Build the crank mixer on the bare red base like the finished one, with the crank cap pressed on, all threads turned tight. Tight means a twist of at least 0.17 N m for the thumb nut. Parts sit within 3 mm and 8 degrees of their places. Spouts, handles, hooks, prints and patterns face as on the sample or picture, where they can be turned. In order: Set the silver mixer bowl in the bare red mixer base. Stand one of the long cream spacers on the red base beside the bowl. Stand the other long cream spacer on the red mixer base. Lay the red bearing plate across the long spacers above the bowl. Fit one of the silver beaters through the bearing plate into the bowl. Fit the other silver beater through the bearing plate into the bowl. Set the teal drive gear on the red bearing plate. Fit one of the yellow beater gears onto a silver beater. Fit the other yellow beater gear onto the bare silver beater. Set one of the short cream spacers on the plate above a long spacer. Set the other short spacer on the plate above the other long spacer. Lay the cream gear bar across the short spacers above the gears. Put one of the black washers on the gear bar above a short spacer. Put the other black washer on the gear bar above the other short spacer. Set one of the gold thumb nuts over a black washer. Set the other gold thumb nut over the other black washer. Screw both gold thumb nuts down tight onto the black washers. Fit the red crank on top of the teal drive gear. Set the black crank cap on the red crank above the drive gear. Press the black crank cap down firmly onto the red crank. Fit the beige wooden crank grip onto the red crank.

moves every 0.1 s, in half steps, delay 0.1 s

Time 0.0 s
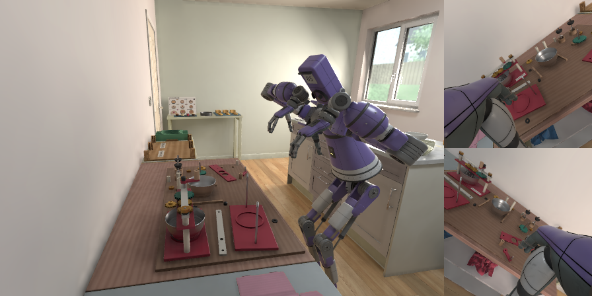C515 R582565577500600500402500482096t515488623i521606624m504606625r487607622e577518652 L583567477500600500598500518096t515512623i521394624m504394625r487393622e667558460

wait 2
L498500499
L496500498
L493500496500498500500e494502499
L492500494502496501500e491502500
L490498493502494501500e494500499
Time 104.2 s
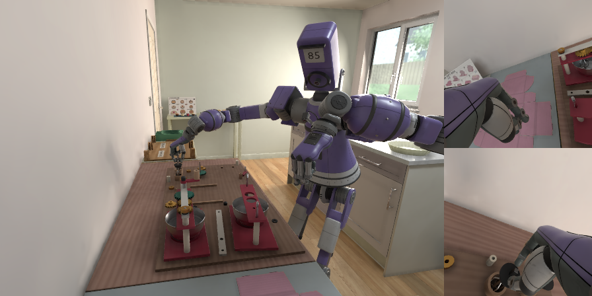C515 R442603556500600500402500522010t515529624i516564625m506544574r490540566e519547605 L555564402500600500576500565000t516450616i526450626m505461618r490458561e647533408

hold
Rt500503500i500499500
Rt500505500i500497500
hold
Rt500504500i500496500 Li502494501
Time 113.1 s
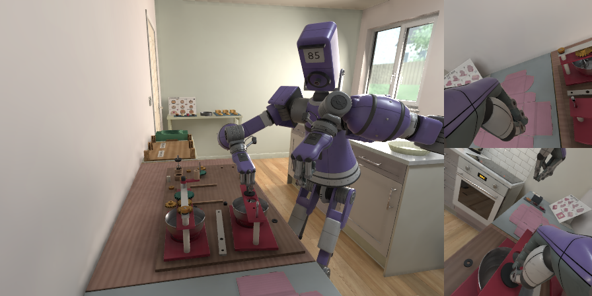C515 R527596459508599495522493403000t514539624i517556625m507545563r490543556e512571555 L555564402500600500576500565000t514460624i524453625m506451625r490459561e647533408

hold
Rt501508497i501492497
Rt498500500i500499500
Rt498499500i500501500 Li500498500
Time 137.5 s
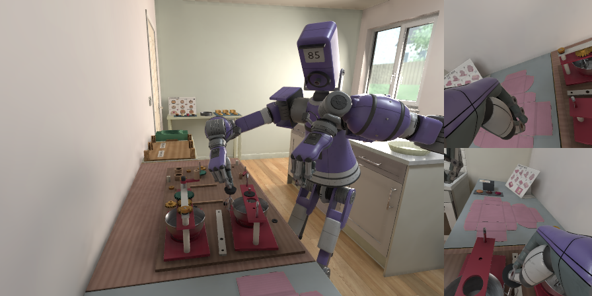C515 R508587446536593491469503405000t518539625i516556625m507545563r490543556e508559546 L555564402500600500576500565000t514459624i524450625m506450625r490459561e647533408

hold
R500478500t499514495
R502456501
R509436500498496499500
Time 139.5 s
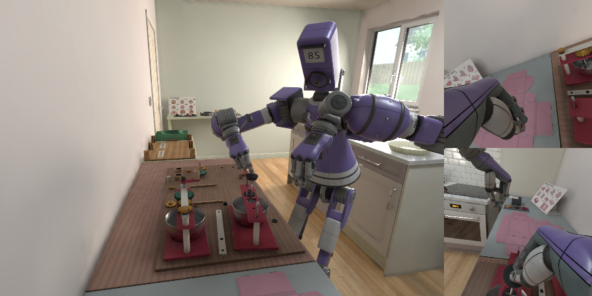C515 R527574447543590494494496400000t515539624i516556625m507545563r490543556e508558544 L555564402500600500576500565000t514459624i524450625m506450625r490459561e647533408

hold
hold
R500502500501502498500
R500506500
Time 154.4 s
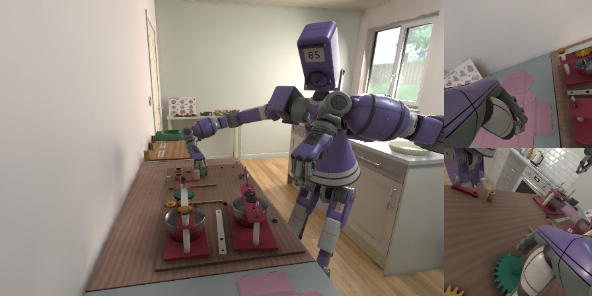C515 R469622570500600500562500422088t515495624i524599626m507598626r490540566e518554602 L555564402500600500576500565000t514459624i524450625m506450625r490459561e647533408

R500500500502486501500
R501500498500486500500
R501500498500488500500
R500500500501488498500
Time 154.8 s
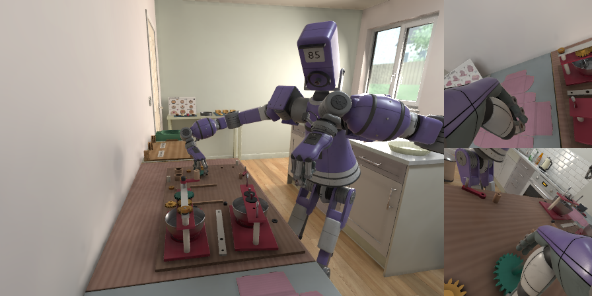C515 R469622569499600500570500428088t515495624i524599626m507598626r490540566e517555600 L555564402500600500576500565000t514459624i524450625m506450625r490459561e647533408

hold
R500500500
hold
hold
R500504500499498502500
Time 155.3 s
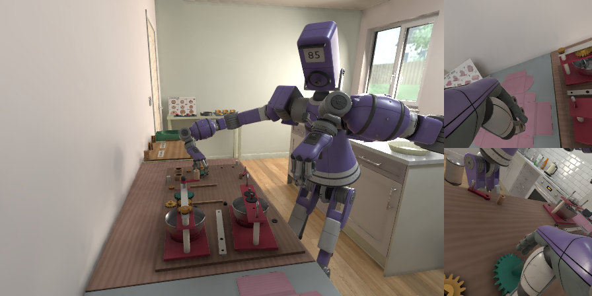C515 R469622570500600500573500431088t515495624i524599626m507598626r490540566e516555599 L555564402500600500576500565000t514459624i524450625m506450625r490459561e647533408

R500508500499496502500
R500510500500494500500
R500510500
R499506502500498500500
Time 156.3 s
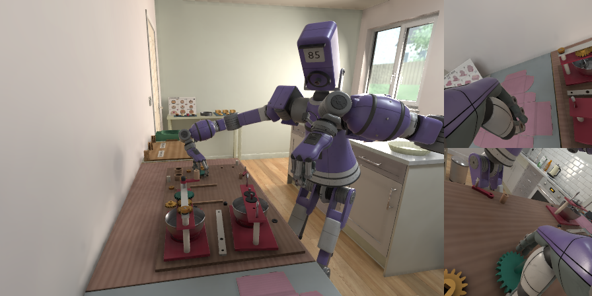C515 R469624570499600500575500434080t515500624i524595626m506595626r490540566e516556597 L555564402500600500576500565000t514459624i524450625m506450625r490459561e647533408

Rt500505500i500496500m500496500
Rt500505500i500496500m500496500
Rt500505500i500496500m500496500
Rt500505500i500496500m500495500
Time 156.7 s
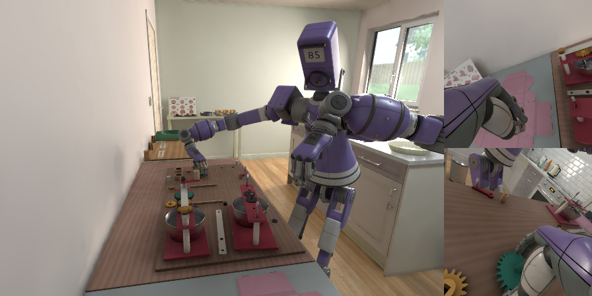C515 R469624570499600500575500434070t515505624i524590626m506590626r490540566e516556597 L555564402500600500576500565000t514459624i524450625m506450625r490459561e647533408

Rt499500500i500501500m500495500
Rt500499500m500495500
Rt500507500i500497500m500498499
Rt501516500i500493500m500496499r500500497
Rt501523499i499490500m500493499
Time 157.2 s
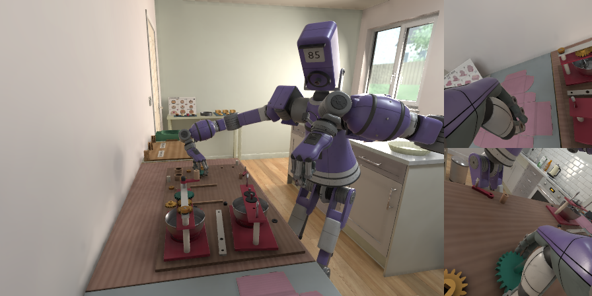C515 R469624570499600500575500434067t515506624i524589626m506587625r490540566e516556597 L555564402500600500576500565000t514459624i524450625m506450625r490459561e647533408

Rt501520499m500492499r500500497
Rt500518498m501491499r500500497
hold
Rr500500497
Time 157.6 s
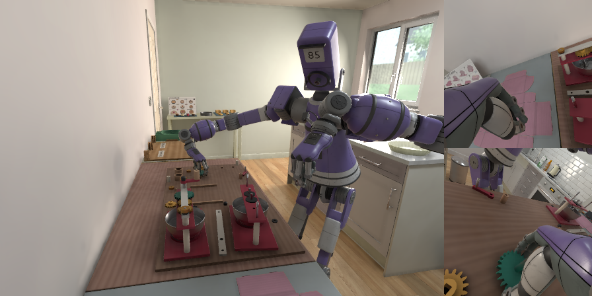C515 R469624570499600500575500434063t516509625i525588626m505587625r490540561e516556597 L555564402500600500576500565000t514459624i524450625m506450625r490459561e647533408

R501498498
R501480498r500501497
R501458498
R502438492
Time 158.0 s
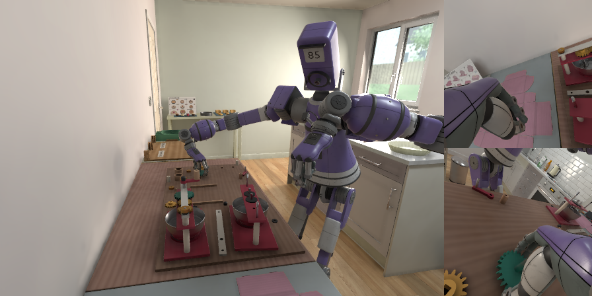C515 R469622570499600500575500434063t516510624i525588626m505587625r490541558e516555599 L555564402500600500576500565000t514459624i524450625m506450625r490459561e647533408

R509432482500504500500r500501498
R519444452500516500500
R535460419500528500500
R544474401498534499500e513470529
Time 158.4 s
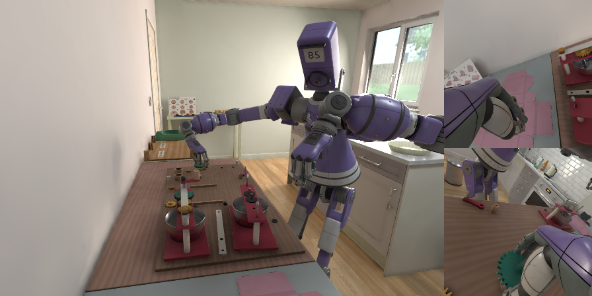C515 R471610565499600500572501430063t516510624i525588626m505587625r490542556e518550604 L555564402500600500576500565000t514459624i524450625m506450625r490459561e647533408

R544476397498534499500e508472520
R544476397498534499500
R545476395498536499500
R545474395498536499500
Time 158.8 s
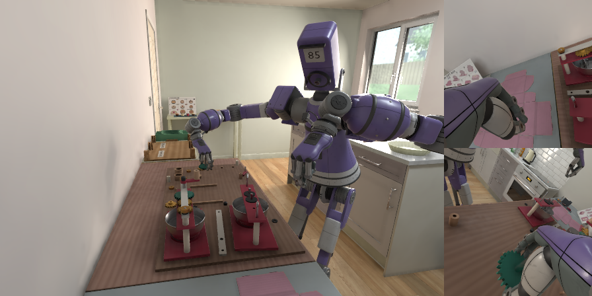C515 R481605543499600501551501414063t515510624i525588626m505587625r490542556e520544608 L555564402500600500576500565000t514459624i524450625m506450625r490459561e647533408

R545476395498534499500
R543476394499534502500
R542476396499534502500
R544474397498534499500
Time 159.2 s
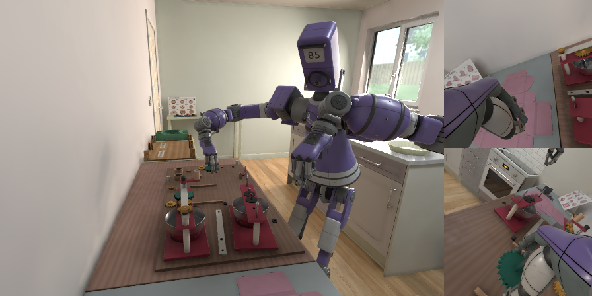C515 R490600522499600501529502404063t515510624i525588626m505587625r490542556e518547605 L555564402500600500576500565000t514459624i524450625m506450625r490459561e647533408

R544474397498534499500
R544474397498536499500
R545474395500536500500
R545476395500536500500
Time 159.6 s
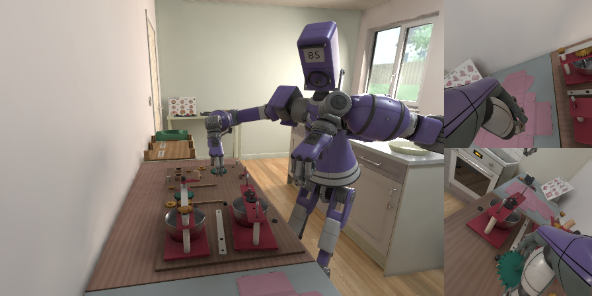C515 R498595503499600501509501400063t515510624i525588626m505587625r490542556e515553597 L555564402500600500576500565000t514459624i524450625m506450625r490459561e647533408

R544476397499534502500e473530406
R544476397497534501500
R544474397500534500500
R544476397500536500500
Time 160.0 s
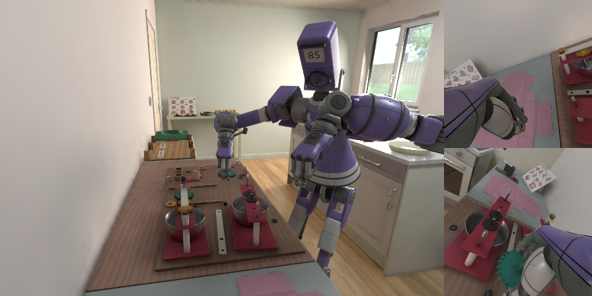C515 R509590480499600501481501402063t515510624i525588626m505587625r490542556e508561572 L555564402500600500576500565000t514459624i524450625m506450625r490459561e647533408

R543474399500534500500i497491500m502491499r500501500
R546474398500534500500
R546476398500534500500
R543476399499534502500
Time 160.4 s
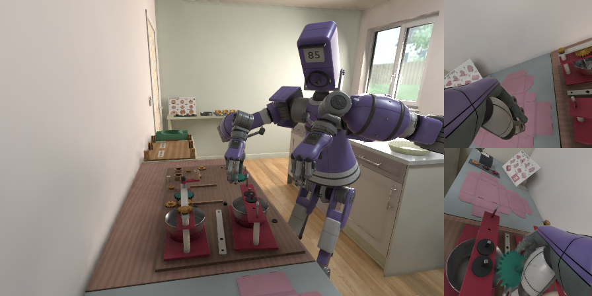C515 R518585459500600502458502409063t515510624i525588626m505587625r490543556e510562545 L555564402500600500576500565000t514459624i524450625m506450625r490459561e647533408

R542480400499534502500
R541494408499532502500e538484392
R533516423499530502500e539492417
R523538449
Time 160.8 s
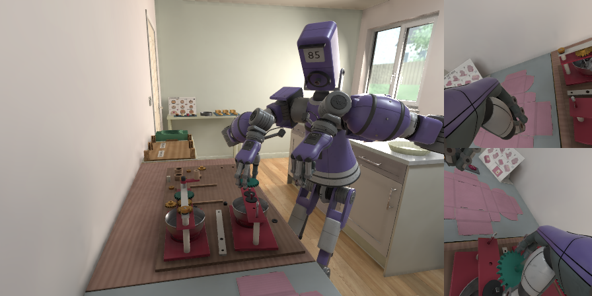C515 R526582441500600502440502420063t515510624i525588626m505587625r490543556e515560526 L555564402500600500576500565000t514459624i524450625m506450625r490459561e647533408

R513554469498506499500
R506560487
R502554496
R500532500
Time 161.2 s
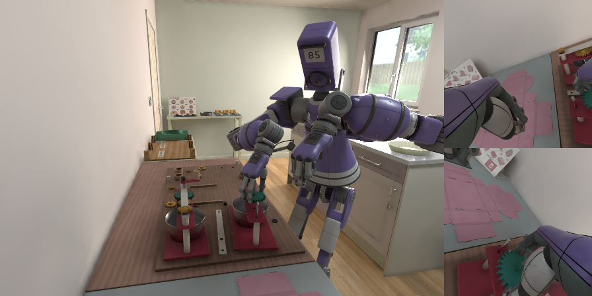C515 R529592433500600502434501425063t515510624i525588626m505587625r490543556e521565520 L555564402500600500576500565000t514459624i524450625m506450625r490459561e647533408

hold
hold
hold
R499500502501502503500
hold
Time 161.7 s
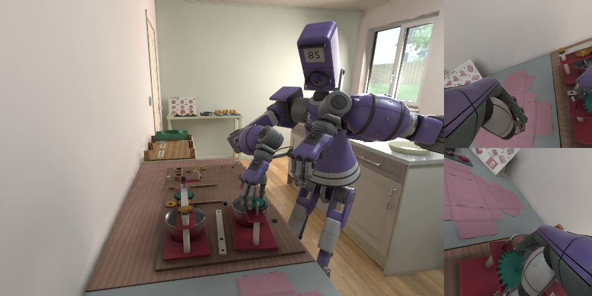C515 R529595433500600502434501425063t515510624i525588626m505587625r490543556e521566520 L555564402500600500576500565000t514459624i524450625m506450625r490459561e647533408

R500502500500502504500
hold
R500506500
R500510500
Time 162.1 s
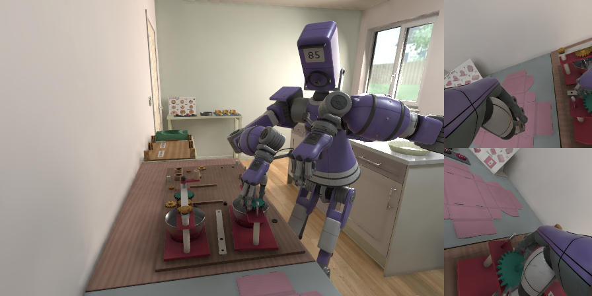C515 R529596433498600502433500426063t515510624i525588626m505587625r490543556e521566520 L555564402500600500576500565000t514459624i524450625m506450625r490459561e647533408

hold
hold
Rt501517499i496491500m503492499
hold
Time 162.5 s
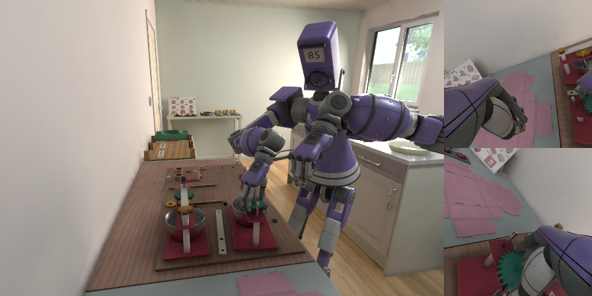C515 R529597433498600502433500426063t515510624i525588626m506587625r490543556e521566520 L555564402500600500576500565000t514459624i524450625m506450625r490459561e647533408

R500502500
R502506501
R501510503500502500500
R501508503
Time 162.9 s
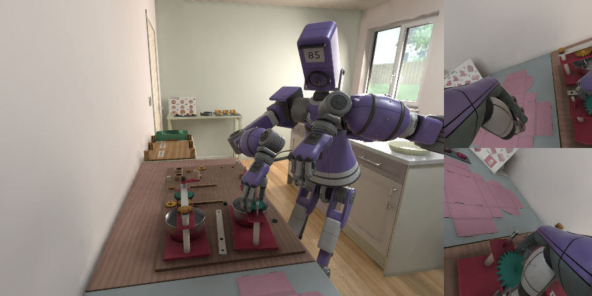C515 R529598433498600502433500426064t515509625i523589626m507587625r490543556e522567521 L555564402500600500576500565000t514459624i524450625m506450625r490459561e647533408

hold
hold
Rt501513499i500493500m499494500
Rt500504500i500498500m500498500
R501500498t500499500i500501500m500500499
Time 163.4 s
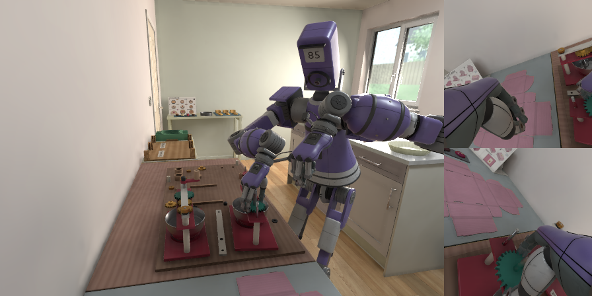C515 R529599434498600502432500426065t515509625i520589625m509588626r490543556e522567521 L555564402500600500576500565000t514459624i524450625m506450625r490459561e647533408

Rt500499500i500501500m500501500
Rt500499500i500502500m500501500
Rt501498500i500502500m501502500
Rt501493500i500506500m500505500r500499502
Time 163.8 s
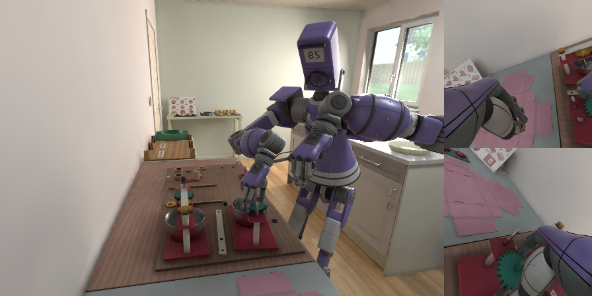C515 R529599433498600502432500426070t515506625i521592625m509591625r490543556e522567521 L555564402500600500576500565000t514459624i524450625m506450625r490459561e647533408

Rt500490500i501508500m499507500r500499505
Ri502504500r500497506
Rt500497500i502500500m499502500r500498506
Rm499500500r500499505
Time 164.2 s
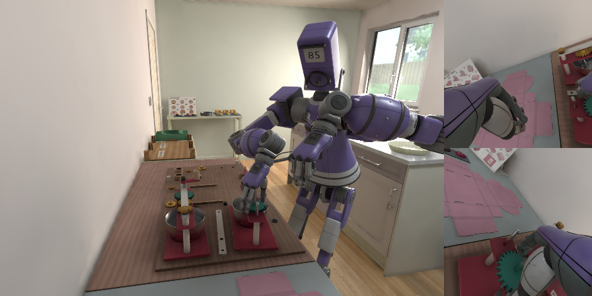C515 R529599433498600502432500426086t515496625i523597626m508597625r490540562e522567521 L555564402500600500576500565000t514459624i524450625m506450625r490459561e647533408

Rm499500500
Rr500500502
hold
hold
R500476500 L513500486500498500500
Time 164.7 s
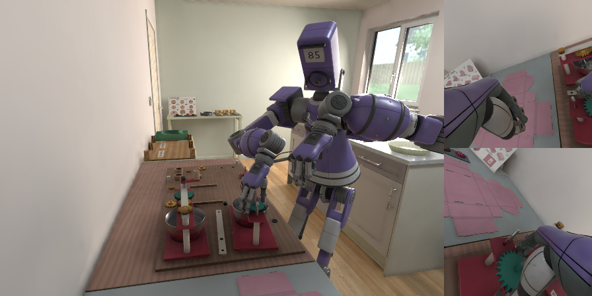C515 R529599433498600502432500426085t515497625i523597626m507597625r490540566e522567521 L555564402500600500576500565000t514459624i524450625m506450625r490459561e647533408

R500452500 L530500470500496500500
R501432498e488464488 L551500451500494500500
R502432501t500501500i501498500m500497500 L560502441500492500500
R500426500t500507500i501492500m500492500 L565500436500492500500
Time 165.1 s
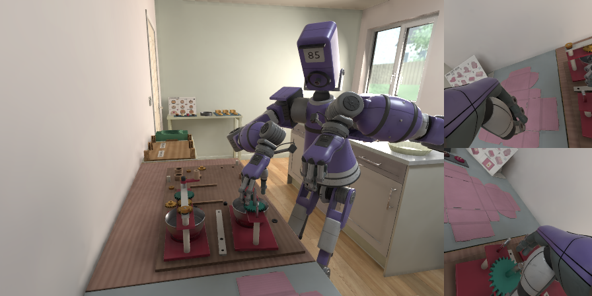C515 R529587433497600502432499426084t515497625i523596626m507596625r490540566e520561518 L564564393500600500573500568000t514459624i524450625m506450625r490459561e656533409

R500426500t500510500i500489500m500488500e489448486 L561498439500492500500
R500420500t500510500i500489500m500488500e479422492 L550500453500494500500
R491416505t500509500i500489500m500488500e472402502 L534500468500496500500
R465432521t500509500i500489500m500488500e467418526 L517500484
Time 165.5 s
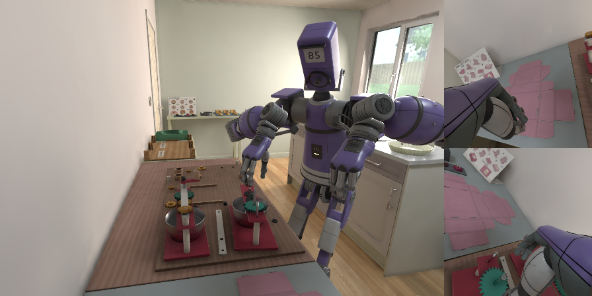C515 R529571434497600502432499426058t515509625i524582626m507582625r490540566e517547517 L574564383500600500570500571000t514459624i524450625m506450625r490459561e664533411

R436452540500504500500t500509500i500488500m500488500e465454549
R415480554499506497500t500509500i500489500m500495500e464488565
R406496561499506497500t500510500i500494500m500495500
R403506561501504498500t500503499i500497499m500497499
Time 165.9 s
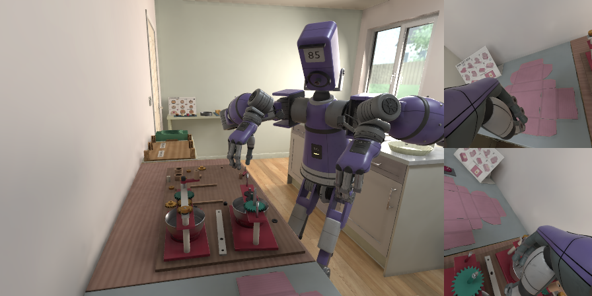C515 R513565443499600501430500429034t515520625i524569626m507571625r490540566e509542529 L575564383500600500570500571000t514459624i524450625m506450625r490459561e665533411

R403506561500504500500t501516496i499491498m499488497r500500498
R403506561500506500500t500504500i500499500m500498500r500500501
R402508563500506500500t500511498i499496499m500497499r500500499
R403506561498506499500t499496502i500504501m500504502r500500501
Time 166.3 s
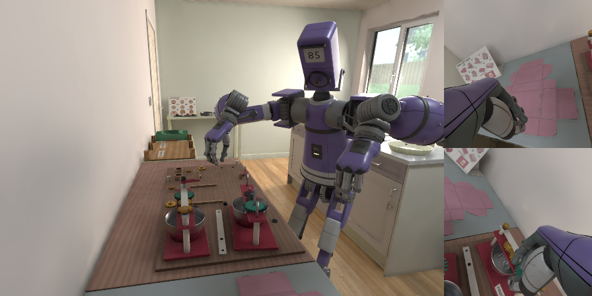C515 R493566456499600501428500431020t516530623i523564625m506565624r490540566e505543543 L575564383500600500570500571000t514459624i524450625m506450625r490459561e665533411

R403508561498506499500t499496501m500503501
R403506561500506500500
R403504561500506500500t500498500
R403506561500506500500
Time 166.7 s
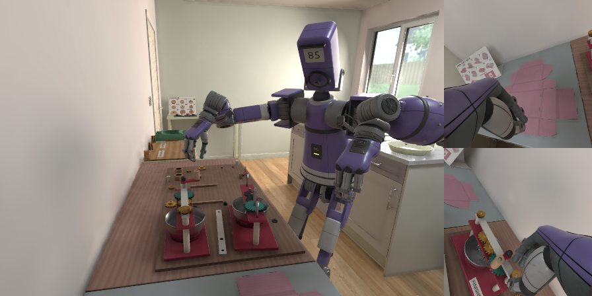C515 R473567468500600501425500434026t515526624i523567625m506568625r490540566e503544555 L575564383500600500570500571000t514459624i524450625m506450625r490459561e665533411

R406510561500506500500
R406520561500506500500
R413534555498506499500
R430548543
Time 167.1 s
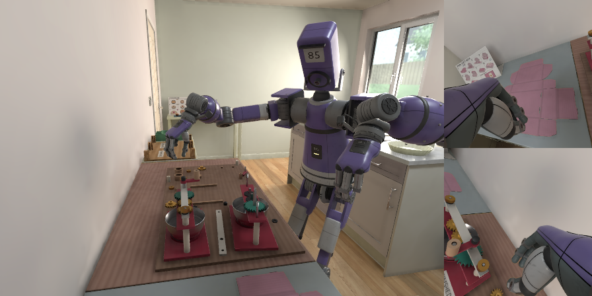C515 R454571480501600500422501437026t515526624i523567626m506568625r490540566e503545561 L575564383500600500570500571000t514459624i524450625m506450625r490459561e665533411

R448560533500504500500
R471564519e505518513
R483568512
R493568505499500502500
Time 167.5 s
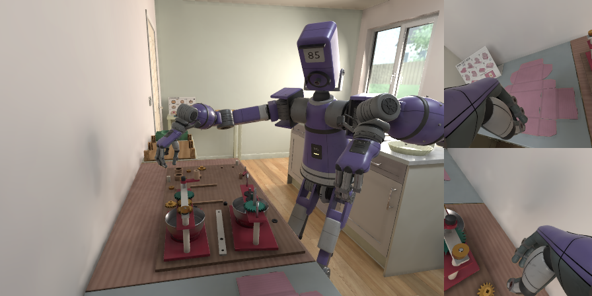C515 R446584485501600500421501438026t515526624i523567626m506568625r490540566e504549563 L575564383500600500570500571000t514459624i524450625m506450625r490459561e665533411

R496572503
R499572502
R501572498
R501572498
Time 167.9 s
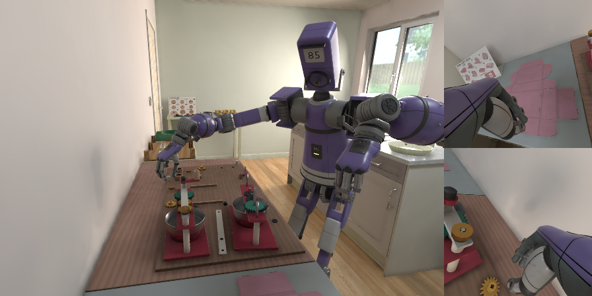C515 R446598485500600500421500438026t515526624i523567626m506568625r490540566e506555564 L575564383500600500570500571000t514459624i524450625m506450625r490459561e665533411

R500570500
R499562502
R500554500
R501532498
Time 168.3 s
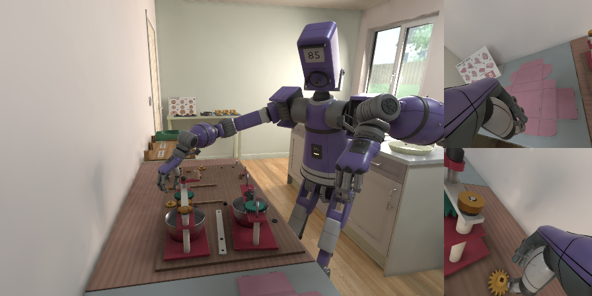C515 R446611486500600500421500438026t515526624i523567626m506568625r490540566e507560563 L575564383500600500570500571000t514459624i524450625m506450625r490459561e665533411

hold
hold
hold
R499520502
R499538502e503508495
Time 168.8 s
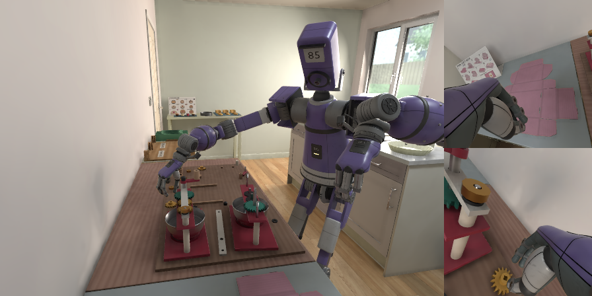C515 R446613485500600500421500438026t515526624i523567626m506568625r490540566e507561562 L575564383500600500570500571000t514459624i524450625m506450625r490459561e665533411

R499544502
R498534499
R501530498
R500526500
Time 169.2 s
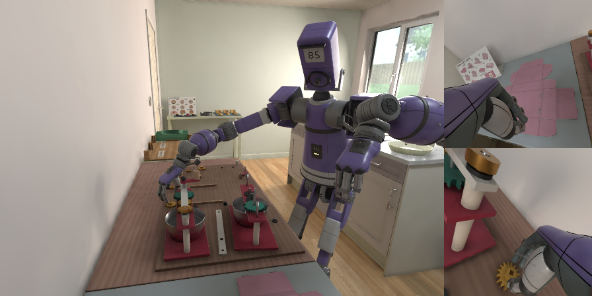C515 R446622485500600500421500438026t515526624i523567626m506568625r490540566e509564561 L575564383500600500570500571000t514459624i524450625m506450625r490459561e665533411

R500516500
hold
R500500500
Rt500503500i500497500m500497500
Rt500505500i500495500m500495500
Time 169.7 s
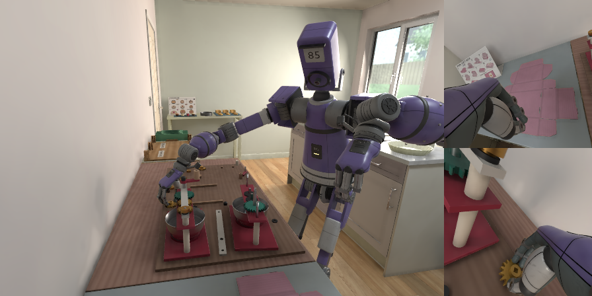C515 R446624485500600500421500438026t515526624i523567626m506568625r490540566e509565560 L575564383500600500570500571000t514459624i524450625m506450625r490459561e665533411

Rt500505500i500494500m500495500
Rt500504500i500494500m500495500
Rt500504500i500494500m500495500
Rt500499500i500499500m500497500
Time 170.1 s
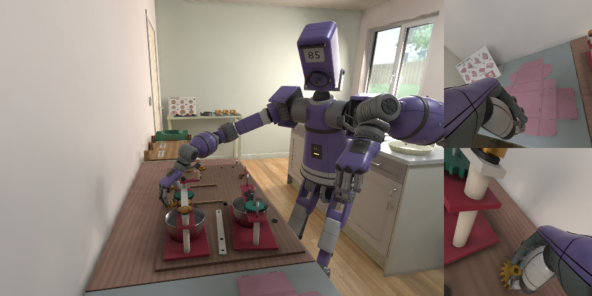C515 R446624485500600500421500438016t515531625i523561626m506562626r490540566e509565560 L575564383500600500570500571000t514459624i524450625m506450625r490459561e665533411

Rt501505499i500498499m500499499
Rt501510497i500497498m500497498r500500497
Rt501511497
Rt501510497i499495499m500495498r500500497
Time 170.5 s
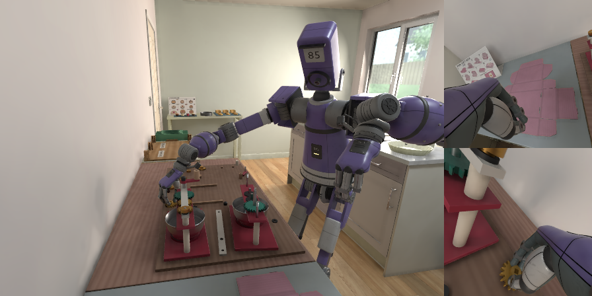C515 R446624486500600500421500438013t515532624i524559625m506561625r490540564e509565560 L575564383500600500570500571000t514459624i524450625m506450625r490459561e665533411

Rr500500497
Rt500509498
Rr500500497
R500498500
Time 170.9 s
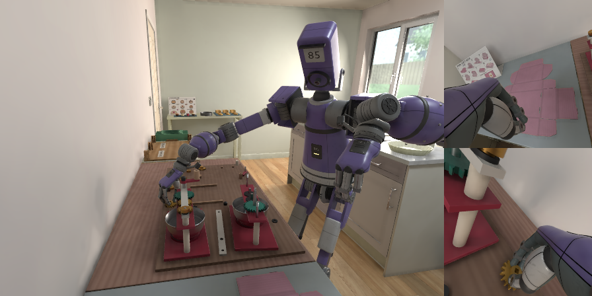C515 R446624485500600500421500438013t515532624i524559626m506561625r490540561e509565560 L575564383500600500570500571000t514459624i524450625m506450625r490459561e665533411

R500490500r500501497
R500480500
R500474500
R500478500r500501498
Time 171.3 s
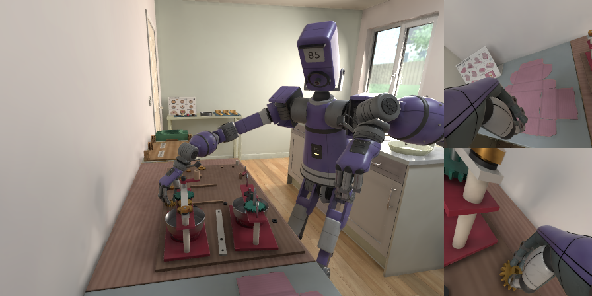C515 R446621485500600500421500438013t515532624i524559626m506561625r490541558e508564561 L575564383500600500570500571000t514459624i524450625m506450625r490459561e665533411

R500486500
hold
Rr500501500
hold
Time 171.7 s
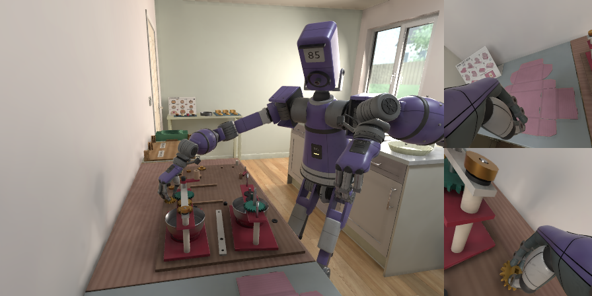C515 R446619486500600500421500438013t515532624i524559626m506561625r490543556e508563561 L575564383500600500570500571000t514459624i524450625m506450625r490459561e665533411

hold
Re493482501
Re487468503
Re486460502
Re487464500
